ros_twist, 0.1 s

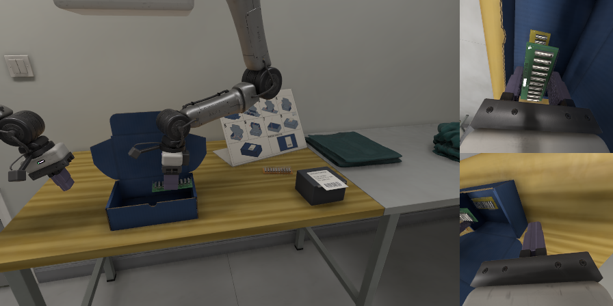R 93 -222 130, -1 34 -94, 2 -94 -34, 0. L 94 52 105, 0 -13 -99, -100 -1 0, 45. Base. Camera 775 89 480, -90 19 -40, 21 98 -1

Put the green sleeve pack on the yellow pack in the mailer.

right_twist: {linear: {x: 0.000, y: 0.000, z: 0.000}, angular: {x: 0.00, y: 0.00, z: 0.00}}
right_gripper: {position: 0.000}
left_twist: {linear: {x: 0.000, y: -0.019, z: 0.001}, angular: {x: 0.00, y: 0.00, z: 0.00}}
left_gripper: {position: 0.042}
cmd_vel: {linear: {x: 0.000, y: 0.000}, angular: {z: 0.00}}
